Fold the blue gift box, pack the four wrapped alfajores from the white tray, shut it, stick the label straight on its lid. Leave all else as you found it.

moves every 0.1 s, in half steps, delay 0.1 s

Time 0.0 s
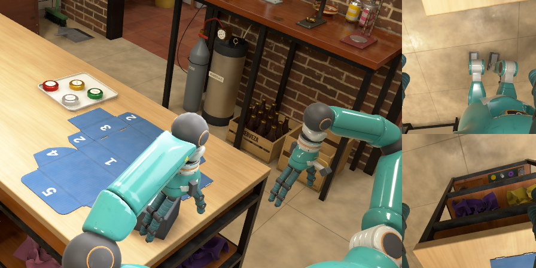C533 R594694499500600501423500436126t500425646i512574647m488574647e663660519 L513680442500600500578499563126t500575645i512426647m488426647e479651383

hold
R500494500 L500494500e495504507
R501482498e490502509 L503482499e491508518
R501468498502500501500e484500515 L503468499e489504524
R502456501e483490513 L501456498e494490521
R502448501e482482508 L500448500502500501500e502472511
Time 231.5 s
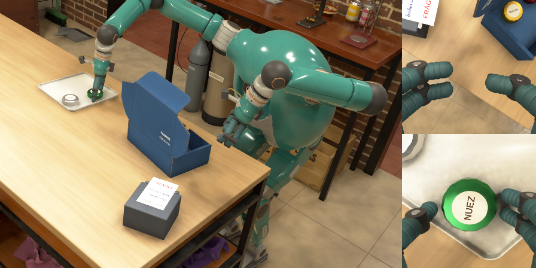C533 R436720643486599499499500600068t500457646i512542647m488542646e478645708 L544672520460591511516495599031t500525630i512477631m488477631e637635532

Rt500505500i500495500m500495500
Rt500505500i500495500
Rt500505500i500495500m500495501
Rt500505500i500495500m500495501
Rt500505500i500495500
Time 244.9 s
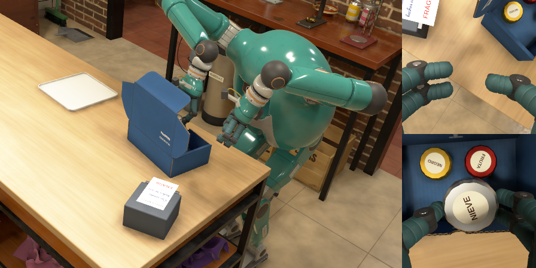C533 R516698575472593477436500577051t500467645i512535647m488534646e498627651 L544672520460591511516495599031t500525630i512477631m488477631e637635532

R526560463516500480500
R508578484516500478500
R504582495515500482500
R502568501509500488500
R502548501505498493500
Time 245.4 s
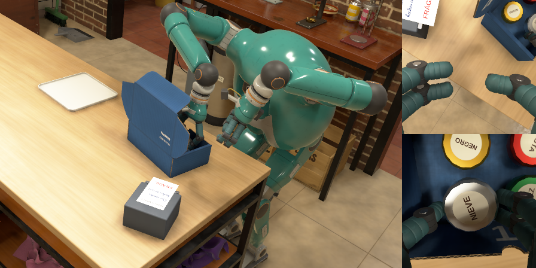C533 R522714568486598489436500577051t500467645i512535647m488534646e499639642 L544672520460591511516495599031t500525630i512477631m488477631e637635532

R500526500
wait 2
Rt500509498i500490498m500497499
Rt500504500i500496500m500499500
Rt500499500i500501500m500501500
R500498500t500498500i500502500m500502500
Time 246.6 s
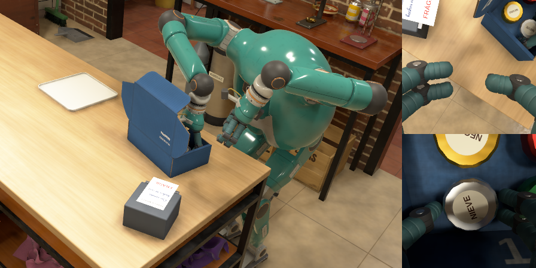C533 R522720568489599491436500576061t500461646i512540647m488538646e498643640 L544672520460591511516495599031t500525630i512477631m488477631e637635532

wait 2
Rt500499500
hold
Rt500498500
R500496500
R500462500496500505500
R498422499492500510500
R497408503485500518500t500501500
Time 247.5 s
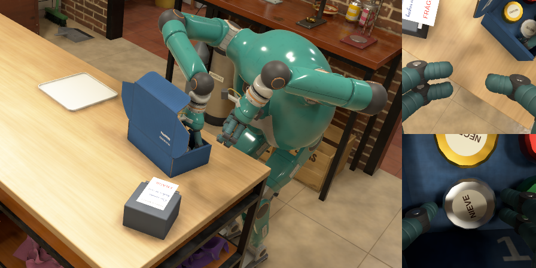C533 R522717568488599490435500576067t500457646i512541647m488541646e499642641 L544672520460591511516495599031t500525630i512477631m488477631e637635532

R494418511481498523500e508432537
R480434531482490519500e490440558
R463448555485482512500
R450464573490476503500
R445476580494472498500
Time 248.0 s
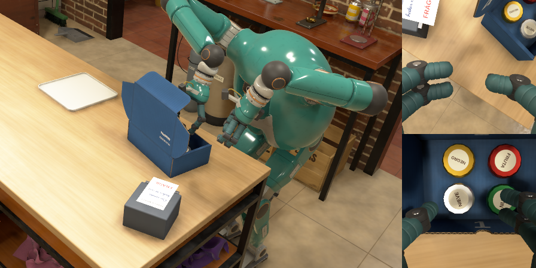C533 R518697574474593473430501572066t500458646i512541647m488541646e496627655 L544672520460591511516495599031t500525630i512477631m488477631e637635532

R443482581497470497500
R443482581499470497500e458510621
R445480582499470497500e468514623
R448480579499472497500e477520617
R465488551499482497500
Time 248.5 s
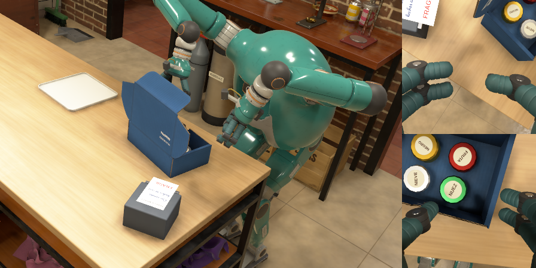C533 R503691596484592464413505550066t500458646i512541647m488541646e483629687 L544672520460591511516495599031t500525630i512477631m488477631e637635532

R487498519
hold
R501500498
hold
Rt500496501i500504501m500505502
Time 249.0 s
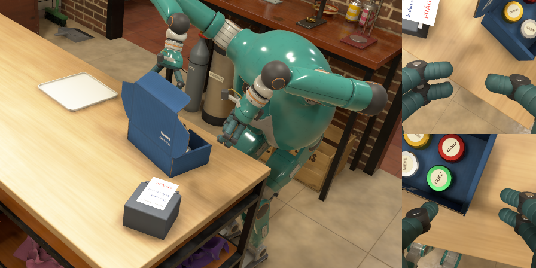C533 R498689603488592462410506543066t500458646i512541647m488541646e482631697 L544672520460591511516495599031t500525630i512477631m488477631e637635532

Rt500486503i500514502m500515503
Rt500476502i500523501m500521502
Rt500474499i500523500m500526499
Rt500483498i500518498m500520498
Rt500489497i500512498
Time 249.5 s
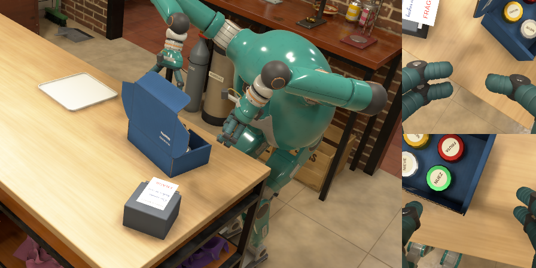C533 R498689603488592463410506543111t500435648i512562649m488563649e482631697 L544672520460591511516495599031t500525630i512477631m488477631e637635532

hold
Rt500498499i500503499
B499500500
B492504500
B481510500
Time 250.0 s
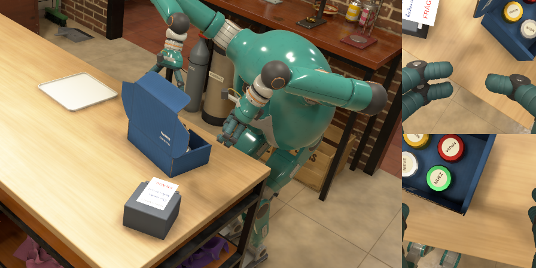C533 R498689603488592463410506543126t500425645i512574647m488574647e483631697 L544672520460591511516495599031t500525630i512477631m488477631e638635532

B472515499
B472515499
B482510500
hold
hold
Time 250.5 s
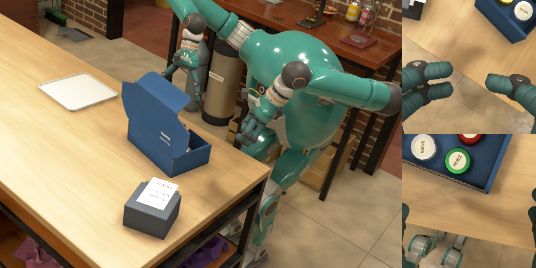C533 R512689606488592462410505543126t500425645i512574646m488574647e495631699 L558672524459591511516496599031t500525630i512477631m488477631e650635535

hold
hold
hold
hold
hold
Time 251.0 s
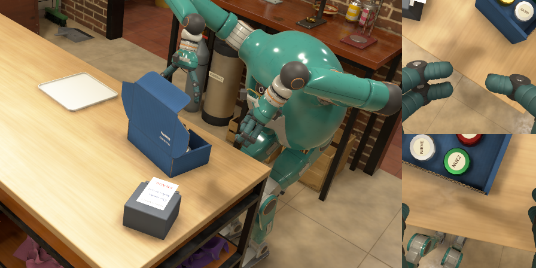C533 R511689606488592463410506543126t500425645i512574646m488574647e494631699 L556672523460591511516495599031t500525630i512477631m488477631e649635535

hold
hold
R484494503499492502500t500506500i500495500m500495500 L484506514496512505500
R468488507497486503500t500512500i500488500m500488500 L467510526491524512500
R462486510496484505500t500512500i500488500 L458512527489528513500
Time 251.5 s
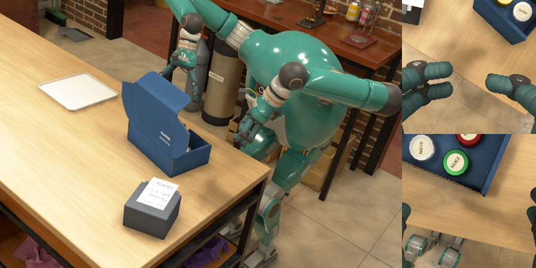C533 R507688606489591461408505538120t500431646i512568647m488568648e494632702 L553673526457590512524499597031t500525630i512477631m488477631e648635535

R462484510496482505500t500510500i500489500m500491499 L458512523489528513500
R463484508496482505500t500507500i500489500m500490499 L452512515491530514500
R463484508496482505500t500505500i500489500m500490500 L445514504491530514500
R462486510496484505500t500505500i500489500m500489500 L438514490491528514500
R461486509496484505500t500506500i500489498m500488499 L429512479491528514500e439510499
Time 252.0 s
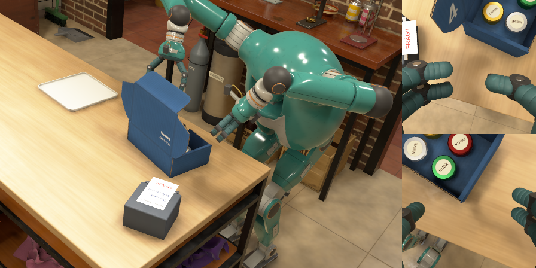C533 R498684608491590457403502524093t500443646i512552647m488554647e494634708 L540676529451586515546511588031t500525630i512477631m488477631e642637534

R461486507496482505500t500507500i500489493m500489496 L420512467491528514500e425512503
R463484508496482505500t500508500i500488488m500488490 L422510463491526514500
R463484508496484505500t500508498i500488486m500487485 L452506474493516508500
R463486508498484506500t500509494i500489490m500489488 L484502490
R466486505498482506500t500509491i500490495m500490493
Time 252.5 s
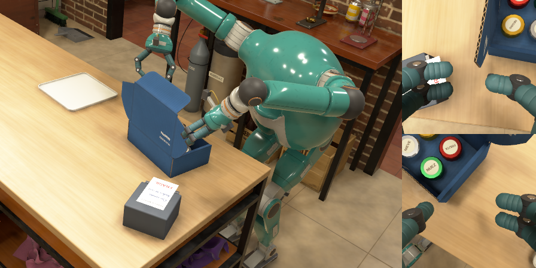C533 R488680611494588453400498509061t500454645i512532633m488533634e493637713 L524678522446582520562522575031t500525630i512477631m488477631e624641534

R468488501496482505500t500510488i500496499m500492498
R467492499496484505500t500511489i500495500 L500500500
R467494497496484505500t500509493
R471492492496482505500t500507497
R472494488496482505500t500506499 L500500500
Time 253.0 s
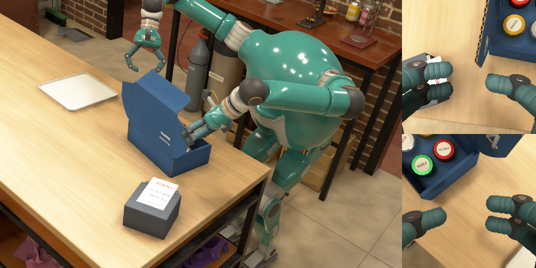C533 R479677610498586449401492491035t500471630i512523631m488523630e493639713 L524678522446582519562522576031t500525630i512477631m488477631e624641534

R473498486496484505500t500494503e498500489
R474498484495484507500t500503500
R476498483495484507500
R477500481496484505500
R478502477496482505500
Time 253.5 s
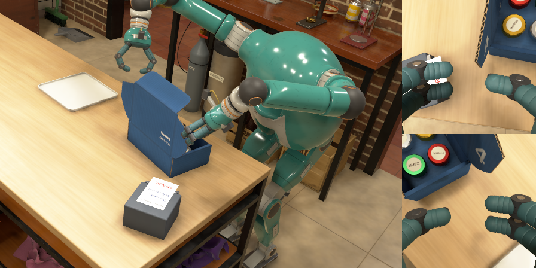C533 R472676606501584446403487477032t500474630i512523631m488523630e492640710 L524678522446582519561523576031t500525630i512477631m488477631e624641534

R479504475496482505500
R480504474496484505500
R480502474496484505500
R480502474496482505500
R479504475496482505500
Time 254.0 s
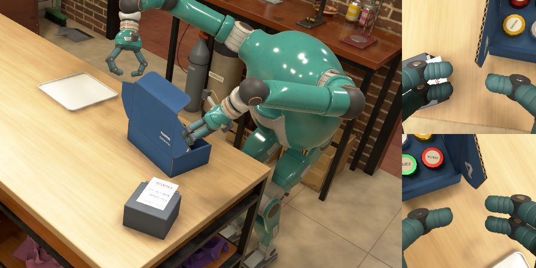C533 R467677599507583444410482461030t500476630i512523631m488523630e490643701 L524678522446582519561522576031t500525630i512477631m488477631e624641534

R479504475496484505500
R481504476498484506500
R489502483
hold
hold
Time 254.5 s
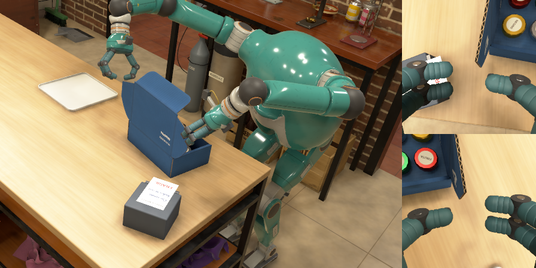C533 R463678594511582444415478452030t500476630i512523631m488523630e489645694 L524678522446582519561522576031t500525630i512477631m488477631e624641534

hold
hold
hold
L499500497
hold
hold
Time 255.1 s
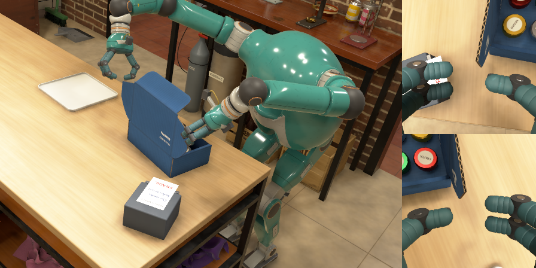C533 R463678594510582444415478452030t500476630i512523631m488523630e489645694 L524678521446582519561522576031t500525630i512477631m488477631e624641534

hold
R505510487498500499500t500504500i500495500m500495500 L491510512499500502500t500496500i500505500m500505500
R511520476 L486520522
R517528472t500504500i500495500m500495500 L480528525t500496500i500505500m500505500
R521528471t500503500i500495500m500495500e500502483 L479528524t500497500i500505500m500505500
R523528472t500503500i500495500m500495500e501500485 L478528526t500497500i500505500m500505500
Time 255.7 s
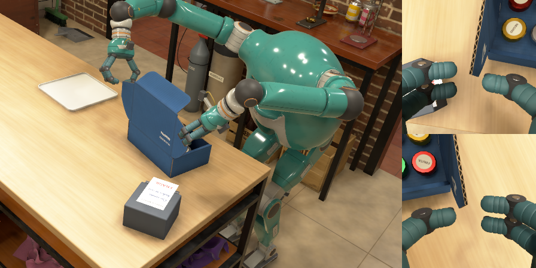C533 R466682589511582443415478452021t500480630i512518631m488518630e489646691 L520682526446582519561523576022t500521630i512482631m488482631e622643534

R520524475t500503500i500495500m500495500 L480526525t500497500i500505500m500505500
R512516485t500504500i500495500m500495500 L488516515t500496500i500505500m500505500
R504506495t500504500i500495500m500495500 Lt500496500i500505500m500505500
Rt500504500i500495500m500495500 Lt500496500i500505500m500505500
Rt500504500i500495500m500495500 Lt500496500i500505500m500505500
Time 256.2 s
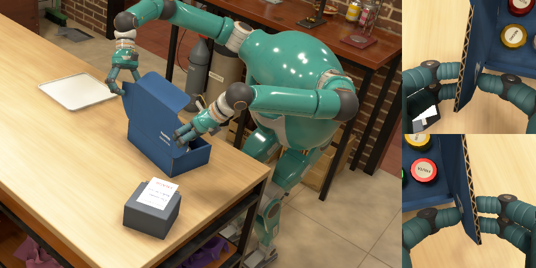C533 R469686585511581443415478452009t500485630i512511631m488511630e489647689 L517687530446582519561523576009t500515630i512489631m488489631e621644534

Rt500504500i500495500m500495500 Lt500496500i500505500m500505500
R500500500501502498500t500505499i500496500m500495500 L500500500502498501500t500495500i500505500m500505500
R505502504501512492500t500500499i500500499m500500499 L505502504510488497500t500495500m500501500
R510504508502522484500t500502497i500499498m500498498 L509504510519476494500t500498498i500501498m500502498
R512504509503528480500t500504496i500497497m500497497 L510504512522470493500t500497496i500503497m500504497
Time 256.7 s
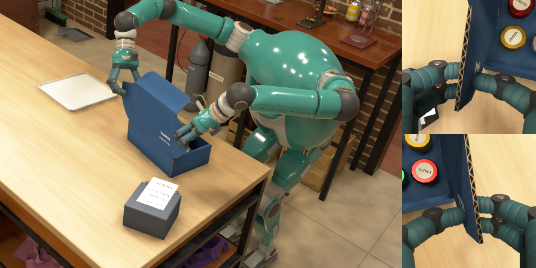C533 R470686586511581443412481457002t500488630i512506631m488507631e489647690 L518687530445581520557519580001t500511631i512494632m488492632e622643534

R514504507504532478500t500505497i500496498m500496498 L510504512522468493500t500495495i500504496m500506496
R514502507504532478500 L510502514521468495500i500503498
R517502506502532477500t500505498m500495498 L510502514521468495500i500503499m500506498
R518502504501532479500 L507502515521468495500t500495497m500506498e512486502
R519502505501530479500m500494498 L507502517521470495500
